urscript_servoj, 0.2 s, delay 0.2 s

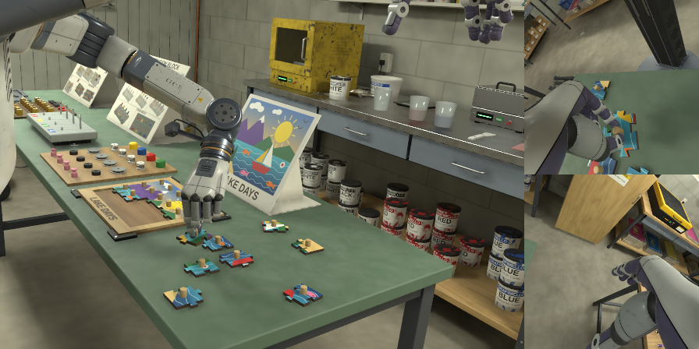R joints 110 18 -82 83 -106 91 -116, 607 -13 469, 0 0 -100, 100 0 0, 96, tips 15 -12 123, 21 106 124, 4 106 125, -13 107 122, -28 104 102. L joints 63 71 -90 97 -62 71 75, 386 337 64, 0 -1 -100, 47 88 -1, 2, tips 15 -33 124, 16 -56 126, 6 -44 66, -10 -41 59, -21 -41 53. Torso joints 791. Camera 247 -568 478, 27 91 -31, 96 -26 7
servoj([1.9234, 0.3062, -1.4234, 1.4518, -1.8535, 1.5911, -2.0192]) # right
rq_move(0) # right
set_thumb([0.015, -0.012, 0.123]) # right
set_index([0.021, 0.106, 0.124]) # right
set_middle([0.004, 0.106, 0.125]) # right
set_ring([-0.013, 0.107, 0.122]) # right
set_little([-0.028, 0.104, 0.102]) # right
servoj([1.0982, 1.2463, -1.5706, 1.6847, -1.0871, 1.2374, 1.3013]) # left
rq_move(250) # left
set_thumb([0.015, -0.033, 0.124]) # left
set_index([0.016, -0.056, 0.126]) # left
set_middle([0.006, -0.044, 0.066]) # left
set_ring([-0.010, -0.041, 0.059]) # left
set_little([-0.021, -0.041, 0.053]) # left
set_torso([0.791])

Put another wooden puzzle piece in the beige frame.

servoj([1.9233, 0.3052, -1.4241, 1.4497, -1.8537, 1.5913, -2.0205]) # right
servoj([0.9813, 1.5217, -1.5554, 1.6133, -0.8718, 1.0750, 1.2610]) # left
rq_move(255) # left
set_thumb([0.016, -0.039, 0.123]) # left
set_index([0.017, -0.050, 0.124]) # left
